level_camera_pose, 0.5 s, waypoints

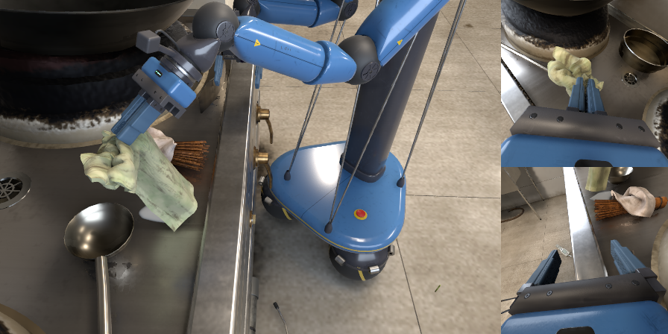R -36 542 843, -11 50 -86, -99 0 12, 94. L -204 395 465, -66 54 -52, -62 0 79, 8. Camera 1379, 0 71 70, 100 0 0
R491635461489550414401500512094 L449599366434554448438500579008

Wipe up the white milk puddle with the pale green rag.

L449599366434554448439500579005
